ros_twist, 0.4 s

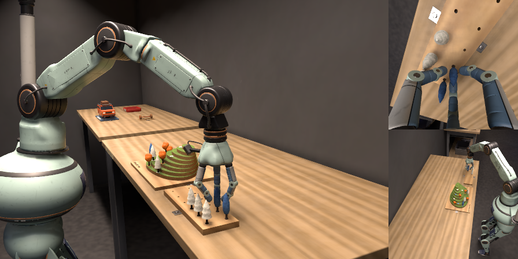R 385 -498 51, 0 0 -100, 100 2 0, 28, tips 0 -22 146, 19 11 146, -19 11 146. Base. Camera 0 -1280 397, 38 91 -19, 92 -39 -4

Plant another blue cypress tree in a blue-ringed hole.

twist: {linear: {x: 0.000, y: 0.000, z: -0.002}, angular: {x: 0.00, y: 0.00, z: 0.00}}
gripper: {position: 0.020}
thumb: {thumb_x: 0.000, thumb_y: 0.010, thumb_z: 0.000}
index: {index_x: -0.008, index_y: -0.005, index_z: 0.000}
middle: {middle_x: 0.008, middle_y: -0.004, middle_z: 0.000}
cmd_vel: {linear: {x: 0.000, y: 0.000}, angular: {z: 0.000}}
